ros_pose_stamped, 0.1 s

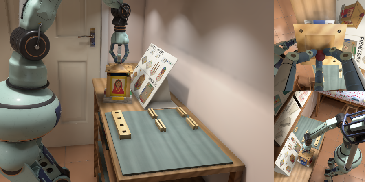R 377 201 215, 0 0 -100, 77 -64 1, 17, tips 0 -15 145, 16 9 146, -14 7 145. Base. Camera 127 -1054 533, 26 90 -35, 97 -25 6
pose: {position: {x: 0.3773, y: 0.2014, z: 0.2152}, orientation: {x: 0.906, y: 0.424, z: 0.001, w: 0.003}}
gripper: {position: 0.0169}
thumb: {thumb_x: 0.0000, thumb_y: -0.0151, thumb_z: 0.1455}
index: {index_x: 0.0164, index_y: 0.0093, index_z: 0.1459}
middle: {middle_x: -0.0138, middle_y: 0.0068, middle_z: 0.1453}
base: {forward: 0.0000, left: 0.0000, turn_left: 0.000}

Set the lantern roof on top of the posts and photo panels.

pose: {position: {x: 0.3760, y: 0.2051, z: 0.2140}, orientation: {x: 0.905, y: 0.424, z: 0.002, w: 0.000}}
gripper: {position: 0.0023}
thumb: {thumb_x: 0.0000, thumb_y: 0.0024, thumb_z: 0.1359}
index: {index_x: -0.0092, index_y: -0.0049, index_z: 0.1289}
middle: {middle_x: 0.0090, middle_y: -0.0062, middle_z: 0.1298}
